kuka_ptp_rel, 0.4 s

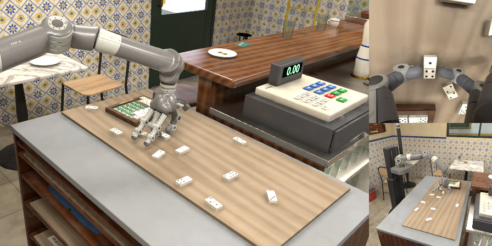R joints -24 75 -61 59 31 92 107, 759 -29 27, -6 -2 -100, -94 -33 7, 28, tips 0 -27 158, 30 123 158, 0 24 160, -30 125 157. Torso joints 827. Base. Camera 80 -1200 738, 49 75 -44, 85 -52 7

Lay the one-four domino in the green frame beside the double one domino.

PTP_REL {A1 0.05, A2 0.25, A3 0.11, A4 -0.06, A5 0.23, A6 -0.28, A7 0.12}
GRIP(4.4)
SET_thumb({thumb_x 0.0, thumb_y 1.6, thumb_z -0.1})
SET_index({index_x 0.0, index_y -1.3, index_z 0.8})
SET_middle({middle_x 0.0, middle_y -4.1, middle_z 0.2})
SET_ring({ring_x 0.0, ring_y -1.5, ring_z 0.2})
